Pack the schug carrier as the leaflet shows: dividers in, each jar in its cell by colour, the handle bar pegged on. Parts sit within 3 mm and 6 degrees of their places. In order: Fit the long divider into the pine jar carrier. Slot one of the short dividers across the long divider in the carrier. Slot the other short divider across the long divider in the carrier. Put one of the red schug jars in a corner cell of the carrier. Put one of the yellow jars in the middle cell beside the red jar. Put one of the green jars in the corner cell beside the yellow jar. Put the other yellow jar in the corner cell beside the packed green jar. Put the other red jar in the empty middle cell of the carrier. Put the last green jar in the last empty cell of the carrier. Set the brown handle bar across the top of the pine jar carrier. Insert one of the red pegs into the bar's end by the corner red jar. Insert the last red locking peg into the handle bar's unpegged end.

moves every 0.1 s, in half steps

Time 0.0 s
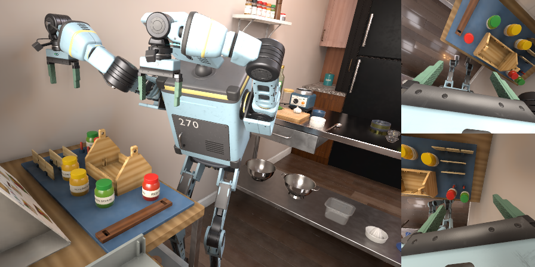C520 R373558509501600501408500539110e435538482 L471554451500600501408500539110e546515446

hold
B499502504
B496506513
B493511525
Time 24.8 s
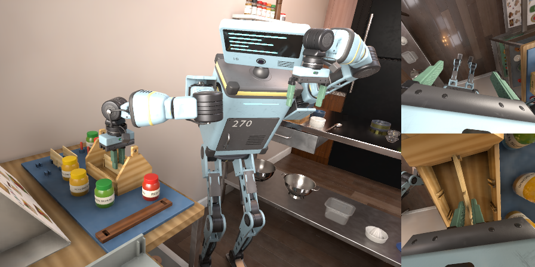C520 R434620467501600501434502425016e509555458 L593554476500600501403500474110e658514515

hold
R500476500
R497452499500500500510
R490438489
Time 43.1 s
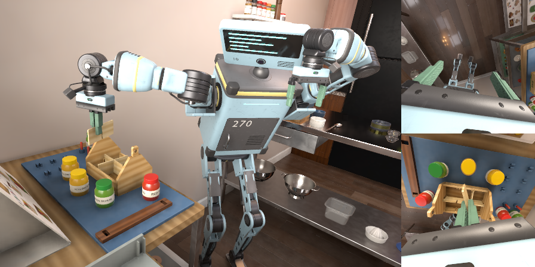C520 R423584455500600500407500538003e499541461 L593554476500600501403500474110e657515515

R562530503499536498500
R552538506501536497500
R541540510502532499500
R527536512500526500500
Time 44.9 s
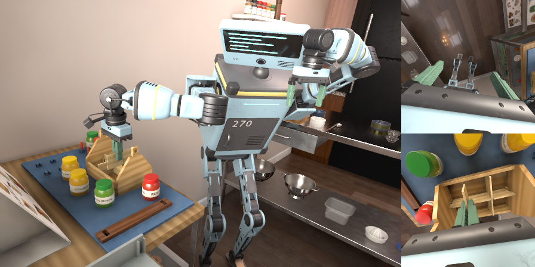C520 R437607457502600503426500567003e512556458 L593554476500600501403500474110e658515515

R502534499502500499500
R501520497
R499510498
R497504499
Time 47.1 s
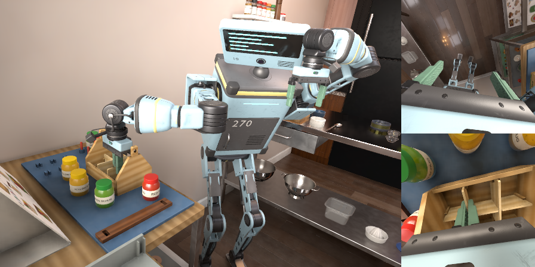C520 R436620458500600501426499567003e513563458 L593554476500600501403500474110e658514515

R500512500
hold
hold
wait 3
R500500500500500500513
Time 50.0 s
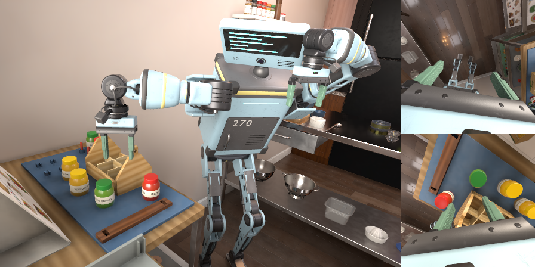C520 R445596436505599491400504493064e516546460 L593554476500600501403500474110e658514515

R538516488496464499500
R539518491496462499500
R540518493494462500500
R541516497494464500500
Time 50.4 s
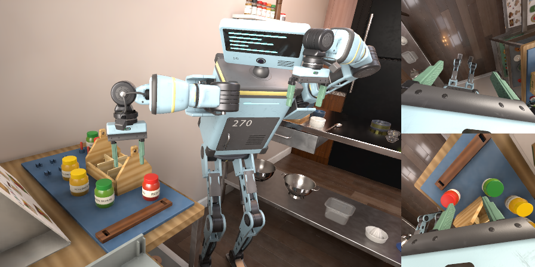C520 R452600435508599489405504469064e522547461 L593554476500600501403500474110e658514515

R542516501496464499500
R542514505496464499500
R540514508495464497500
R538512513495464497500
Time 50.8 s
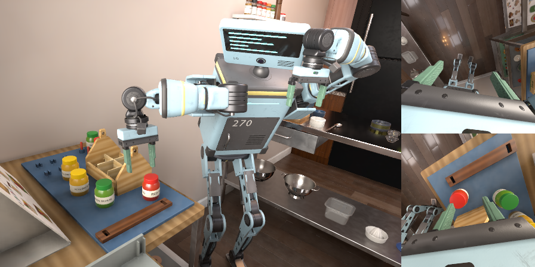C520 R461603435512598487417503444064e529547463 L593554476500600501403500474110e658514515

R533508517496468499500
R526504515496476501500e520492510
R516502511498484501500
R508500506500492500500
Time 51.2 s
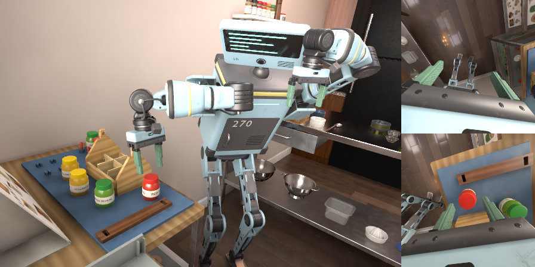C520 R468605439515598487432501427064e533546465 L593554476500600501403500474110e658515515

hold
hold
hold
hold
R501524502
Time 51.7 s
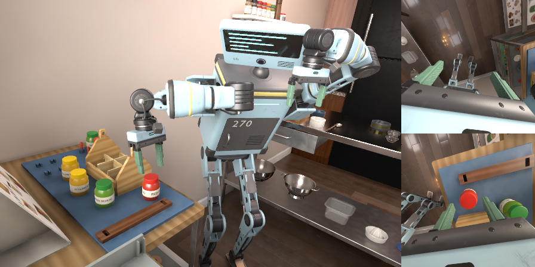C520 R468605439515598487433501426064e534546465 L593554476500600501403500474110e657515515

R501544504
R501544502
R500532500
R500520500
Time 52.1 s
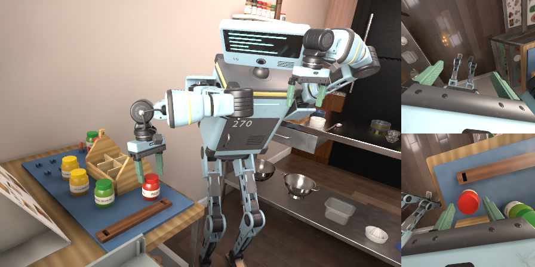C520 R468613439516598488433501426064e534551464 L593554476500600501403500474110e657515515

R500512500
hold
hold
R500500500500500500460
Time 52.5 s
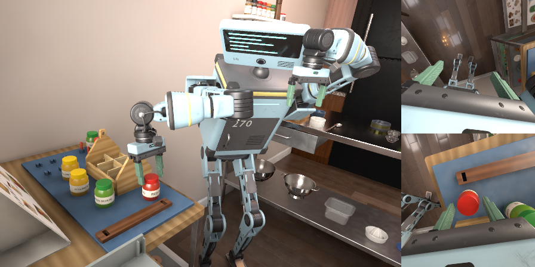C520 R468614439516598488433501426064e534552464 L593554476500600501403500474110e657515515

R500500500500500500460
R500500500500500500460
R500500500500500500460
R500500500500500500490
R500500500500500500490
R500500500500500500490
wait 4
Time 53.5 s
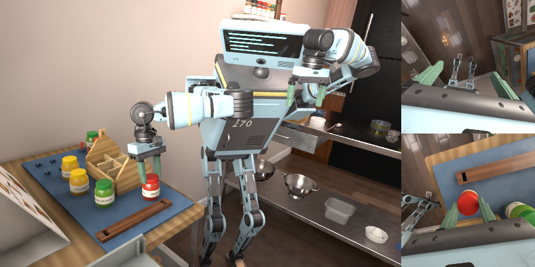C520 R468615439516598488433501426045e534552464 L593554476500600501403500474110e657515515

R500476500
R497454497
R486440482500496500500
R470438466500494500500
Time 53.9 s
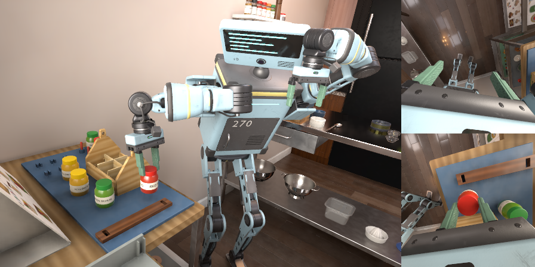C520 R467607438516598488434501425045e532548464 L593554476500600501403500474110e657515515

R451436461500490500500
R437436468498488501500
R430432487498486501500
R432430510500484500500
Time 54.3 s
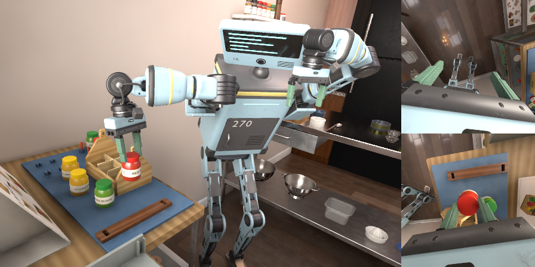C520 R453591431517598490442501419045e518541462 L593554476500600501403500474110e658515515

R435432532500484500500e435450509
R440438549498484501500e446432522
R452446566498484501500e460436526
R464458575500486500500e473458519
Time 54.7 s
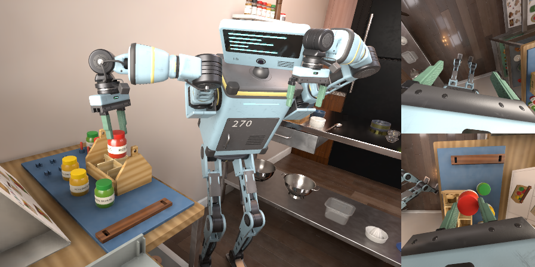C520 R441578443518598491452501412045e506529465 L593554476500600501403500474110e658515515

R481496565500492500500e492484507
R496538546500496500500e505508496
R501566523503498501500e506526487
R502574506e503534484
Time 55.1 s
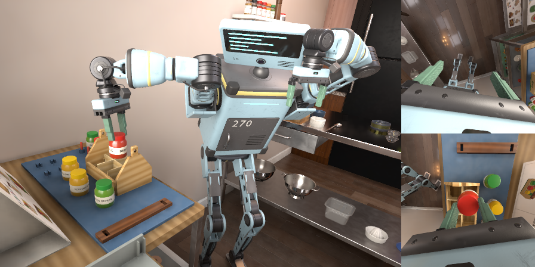C520 R439587451518598492455501411045e505529465 L593554476500600501403500474110e658515515

R500562500e500528487
R501544502
R500520500
hold
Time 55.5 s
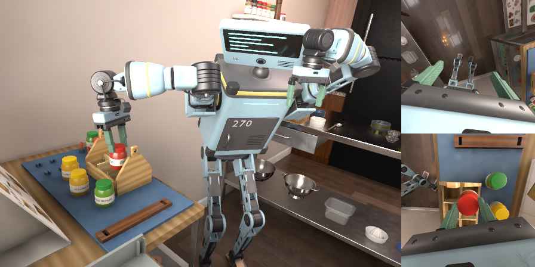C520 R439595451518598492454501411045e505534463 L593554476500600501403500474110e658514515

hold
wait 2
R507506496
R512516492
R508524493
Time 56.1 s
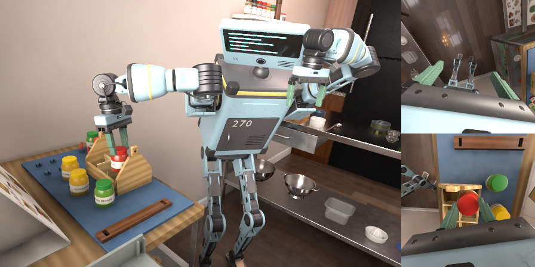C520 R441597450518598492455501411045e507535463 L593554476500600501403500474110e658514515

R501528497
R501538502
R501548502
R500548500
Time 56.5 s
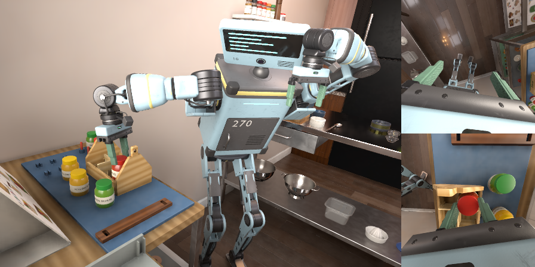C520 R441607450518598492455501411045e506539461 L593554476500600501403500474110e658514515

R500542500
R500528500
R498516501
hold
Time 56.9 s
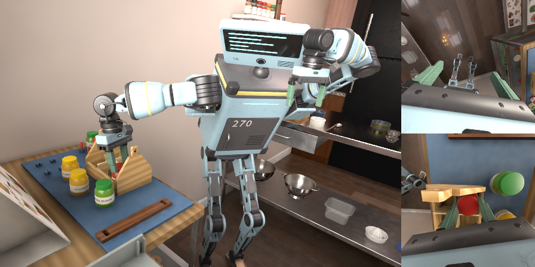C520 R441612450518598492454501411045e506543460 L593554476500600501403500474110e658514515

hold
R502500499
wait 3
R500500500500500500510
R500500500500500500507
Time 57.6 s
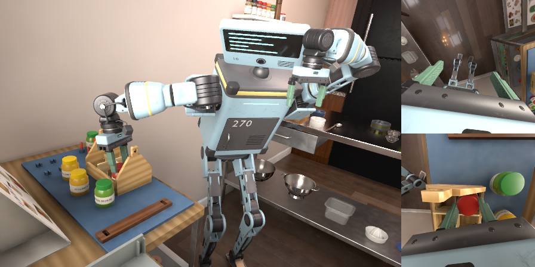C520 R441612450518598492454501411051e506543460 L593554476500600501403500474110e658514515

hold
hold
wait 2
R500480500500500500512
R492460496
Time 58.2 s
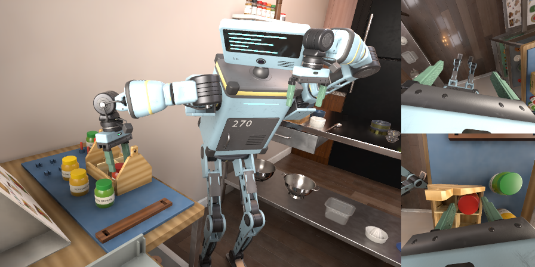C520 R441609450518598492454501411064e506542460 L593554476500600501403500474110e658514515

R464454487502500506500
R434462478506500511500
R415474473509500514500
R410484469508500516500
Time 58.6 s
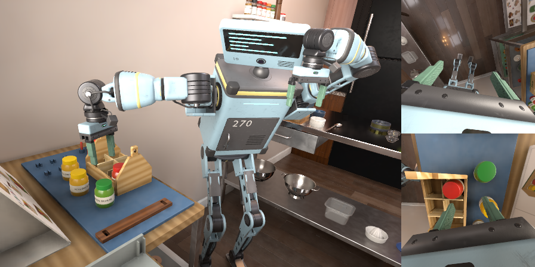C520 R426602445510599497455502411064e498542460 L593554476500600501403500474110e658514515

R415496471508500516500
R424508474507500515500
R443516481503500510500
R464516487500500506500
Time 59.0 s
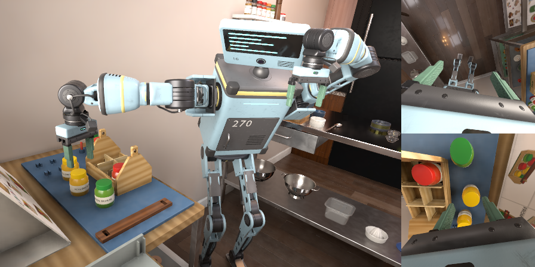C520 R413603440501600501455502411064e486547461 L593554476500600501403500474110e658514515

R483512493
hold
R500500500
hold
hold
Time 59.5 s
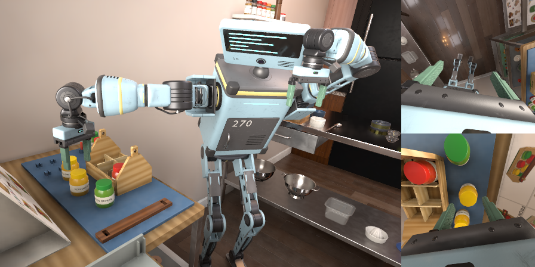C520 R411605439500600501455501411064e484548461 L593554476500600501403500474110e658514515

R500522500
R500542500e501514497
R498544501
R500532500
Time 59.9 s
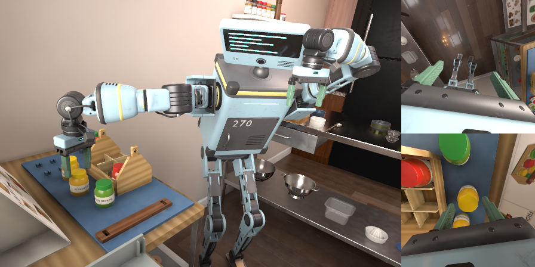C520 R410612439500600501455501411064e484551461 L593554476500600501403500474110e658514515

R500520500
R500510500
hold
hold
R500500500500500500460
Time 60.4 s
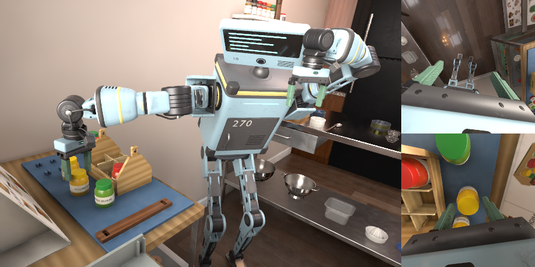C520 R410614439500600501455501411064e484552460 L593554476500600501403500474110e658514515

R500500500500500500460
R500500500500500500460
R500500500500500500460
R500500500500500500490
R500500500500500500490
R500500500500500500490
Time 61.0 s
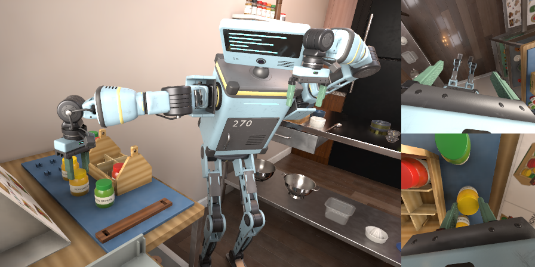C520 R410614439500600501455500411045e484552460 L593554476500600501403500474110e658514515

hold
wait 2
R503478501
R506456504
R518442522
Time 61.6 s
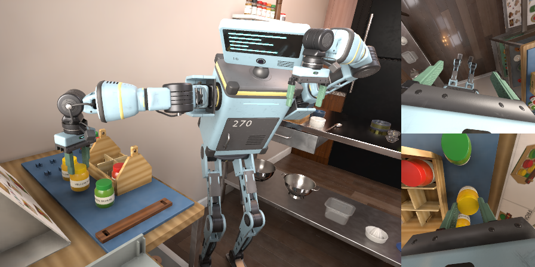C520 R411608440500600501455500411045e485550461 L593554476500600501403500474110e658514515

R534438539
R547442554
R553452560
R554466562
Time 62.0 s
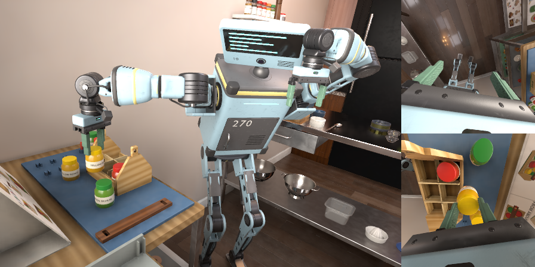C520 R421597452500600500455500411045e496542461 L593554476500600501403500474110e658514515

R550476557
R538486546
R525494532
R513498515
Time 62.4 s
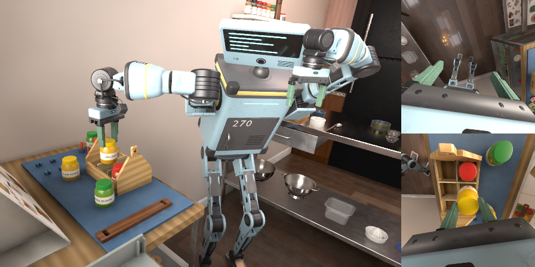C520 R428595460500600500455500411045e505539461 L593554476500600501403500474110e658514515

R504498505
hold
hold
hold
R500508500
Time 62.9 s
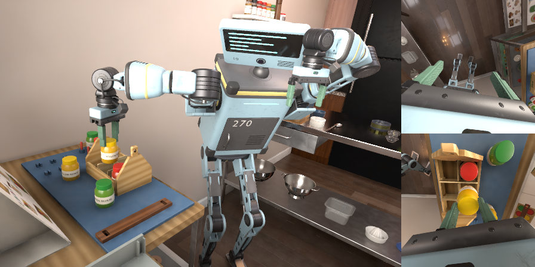C520 R429595461500600500455500411045e505539461 L593554476500600501403500474110e658514515

R500518500
R498524501
R498528501e497510497
R501540502e499512496
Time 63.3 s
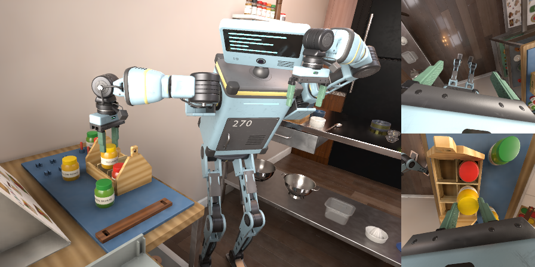C520 R429600461500600501455501411045e505541461 L593554476500600501403500474110e658514515

R501548502
R500548500
R500542500
R500528500
